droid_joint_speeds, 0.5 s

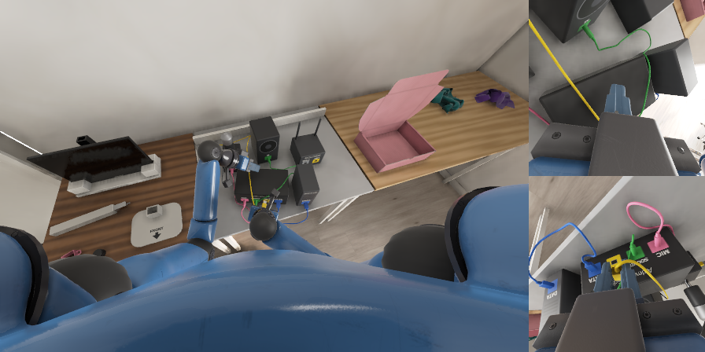R joints -57 -14 133 -26 -102 -113, 322 -19 101, 49 -3 -87, 30 95 13, 16. L joints -12 9 115 37 -101 -7, 484 -3 162, 15 -64 -75, -59 -67 45, 0. Torso joints 652. Base. Camera 96 -5 781, 49 -4 -87, -8 -100 0

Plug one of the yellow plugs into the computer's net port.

[0.00, -0.14, -0.23, -0.02, 0.30, -0.25, 1.00, -0.04, -0.01, -0.08, -0.02, 0.05, -0.01, 1.00, 0.000, 0.000, 0.000, 0.000]
